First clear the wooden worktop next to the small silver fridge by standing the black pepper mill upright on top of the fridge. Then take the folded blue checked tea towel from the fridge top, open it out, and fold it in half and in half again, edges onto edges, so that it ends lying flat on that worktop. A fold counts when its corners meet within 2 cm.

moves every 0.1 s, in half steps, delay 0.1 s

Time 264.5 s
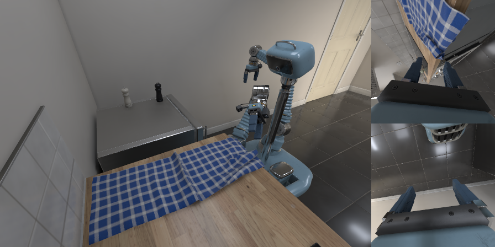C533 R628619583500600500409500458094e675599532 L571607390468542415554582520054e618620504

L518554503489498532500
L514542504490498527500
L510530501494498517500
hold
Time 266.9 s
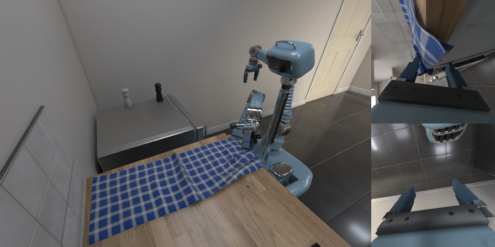C533 R628619583500600500409500458094e675599532 L563626383464532412540590516066e614620507

L498506497
L492502493
L486502492
L482502489
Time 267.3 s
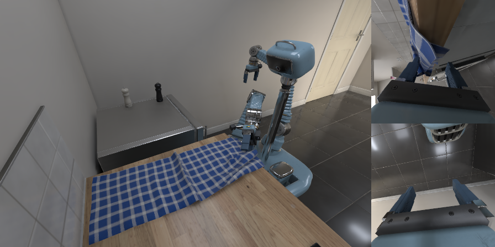C533 R628619583500600500409500458094e675599532 L562627382464531412540590516066e613619506

L483504491
L489502493
hold
hold
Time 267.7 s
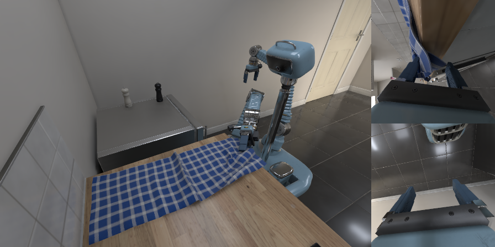C533 R628619583500600500409500458094e675599531 L560627381464531412540591516066e612617506

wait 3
L499496498501500497497
L499490498
L502482499502500499484
L504474500502500499468
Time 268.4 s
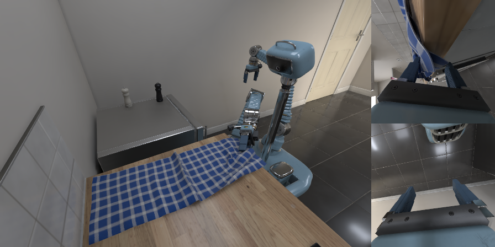C533 R628619583500600500409500458094e675599532 L560626381464531412540590516063e612617505

L508476502502500499500
L511468503499500498472
L514460504
L516450504497498499467
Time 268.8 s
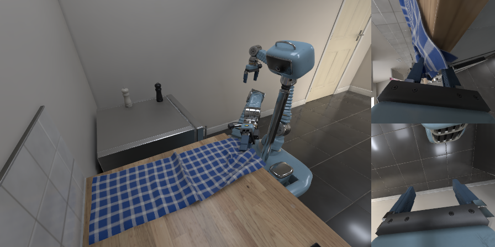C533 R628618583500600500409500458094e675599532 L560625381463534413541590518046e613618504

L516440504
L517430502492498502463
L505496501500500500500
L488552495508502498519
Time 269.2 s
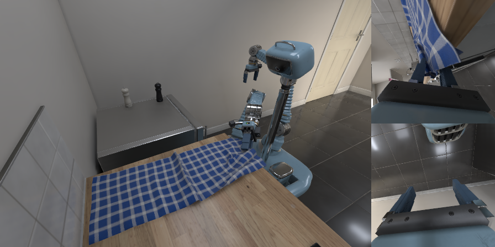C533 R628618583500600500409500458094e675599532 L562618382464533413540590517028e613617504

hold
L493516492503500498500
hold
hold
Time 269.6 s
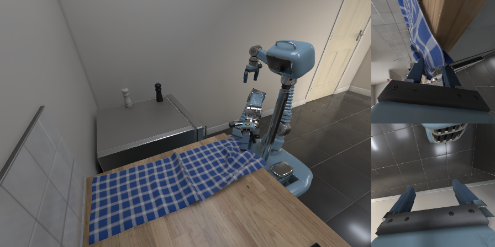C533 R628619583500600500409500458094e675599531 L561624381463536414541589520047e613617504

hold
hold
hold
hold
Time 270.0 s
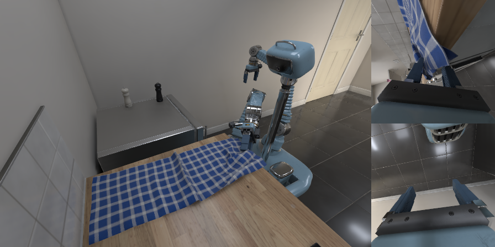C533 R628619583500600500409500458094e675599532 L561624382464536414541589520047e613617504

hold
L502498499500500500508
L504498500
L505498501
L507496500
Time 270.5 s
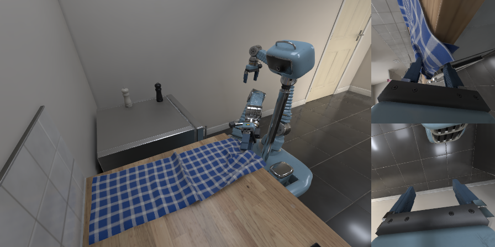C533 R628619583500600500409500458094e675599532 L561624382464536414542589520055e613617504

L504488500496498500500
L499474498494498501500
L496464498494498501500
L496456498
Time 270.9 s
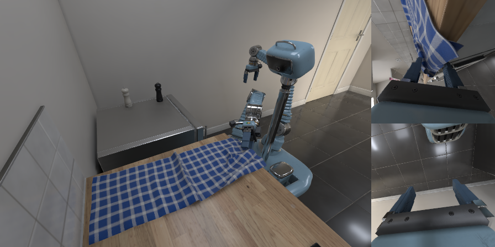C533 R628619583500600500409500458094e675599532 L562621382464534413541590518055e613618505

L498454497
L498454497500500500483
L501468497
L503484498500500500465
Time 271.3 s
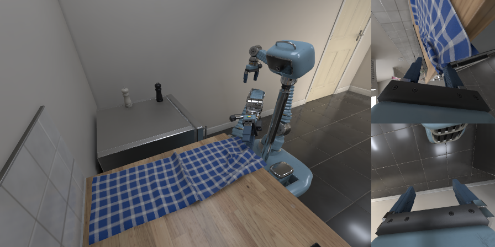C533 R628619583500600500409500458094e675599532 L561613382464533413541590517048e612616504

L503502498
L503512498500500500484
L503514498
L503512494
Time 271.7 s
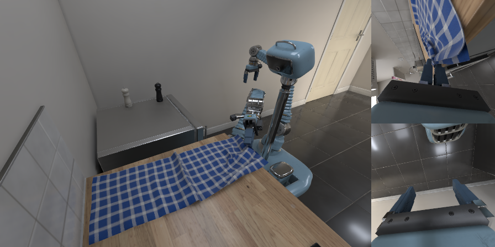C533 R628619583500600500409500458094e675599532 L562614382464533413541590517010e612616504

L501508486
L499502478
L498498476
L499500478500500500490
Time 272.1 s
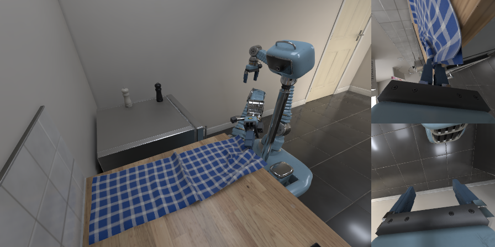C533 R628619583500600500409500458094e675599532 L562615380464533413541590517010e612616503

L500504484
L504506491
hold
L504500500
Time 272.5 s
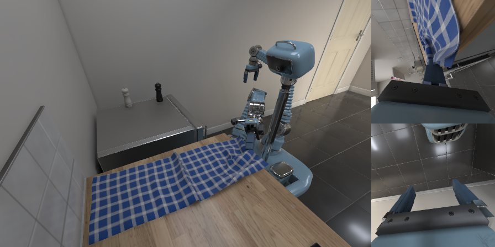C533 R628619583500600500409500458094e675599532 L562616377464533413541590517002e612614501

L509490504501500497500
L517480506504500495500
L526470508505500493500
L531468510505500493500
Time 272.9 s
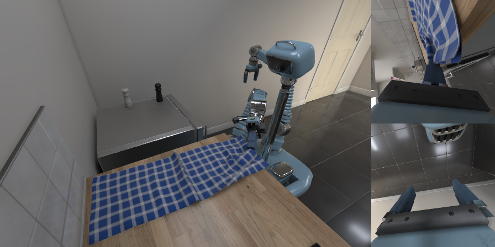C533 R628619583500600500409500458094e675599532 L565613379465535413543588519002e614615501

L532466511502500492500e518510494
L529468511502500492500
L527470510502500492500
L523476508503500494500
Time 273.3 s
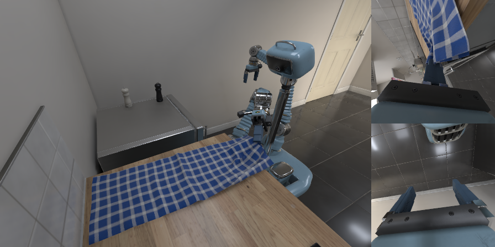C533 R628619583500600500409500458094e675599532 L571608381467538414547586520002e616616500

L514484504
L506492499
L501498497
hold
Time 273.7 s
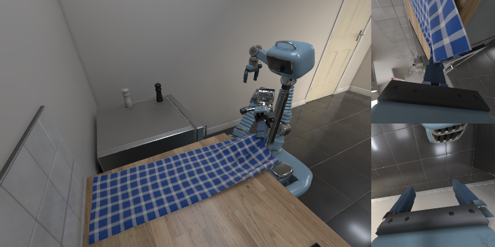C533 R628619583500600500409500458094e675599532 L573605382468540414549585521002e617617499

hold
hold
hold
L516494504499496494500
L537488511498494489500
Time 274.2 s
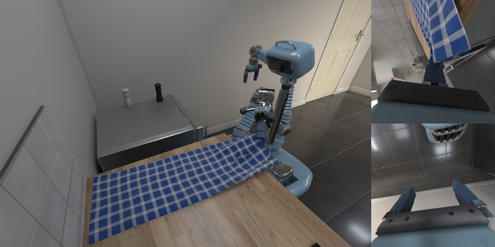C533 R628619583500600500409500458094e675599532 L574605382468540414550584521002e617617500

L557482518497490483500
L568480521495488480500
L571478523494486478500
L575478526494486478500
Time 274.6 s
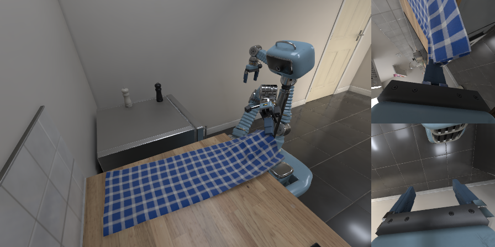C533 R628619583500600500409500458094e675599532 L584602386478540411557579522002e616619503

L575478526496486477500
L577478525496486477500
L574476524496486477500
L571478523494486478500
